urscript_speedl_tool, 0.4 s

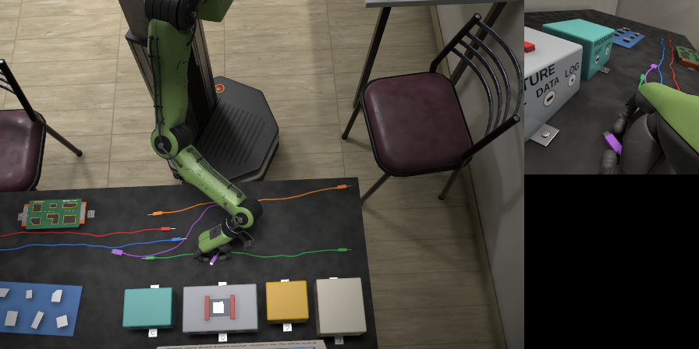R -170 1474 320, -2 93 -36, -99 -6 -9, 14, tips 17 26 106, 17 66 108, 7 43 74, -10 40 66. Base. Camera 1471, -2 93 37, 100 2 0

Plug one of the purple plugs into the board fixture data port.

speedl(in_tool([-0.029, 0.002, -0.058, -0.02, 0.14, -0.01]), a=5)
rq_move(216)
set_thumb([0.000, 0.005, 0.000])
set_index([0.000, 0.000, 0.000])
set_middle([0.000, 0.000, 0.000])
set_ring([0.000, 0.000, 0.000])
set_base([0.000, 0.000, 0.000])
